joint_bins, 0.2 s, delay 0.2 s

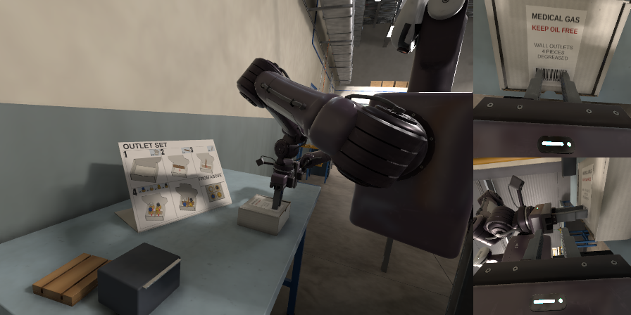R joints 81 57 -107 75 -23 92 -49, 476 -197 149, -35 94 1, 0 1 -100, 30. L joints 113 -7 -115 88 -64 20 25, 438 -88 77, 5 2 -100, 34 -94 0, 30. Torso joints 739. Base. Camera -32 621 391, 69 -70 -18, -70 -71 8

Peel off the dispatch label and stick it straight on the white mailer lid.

128 128 128 128 128 128 128 70 128 128 128 128 128 128 128 69 128 128 128 128
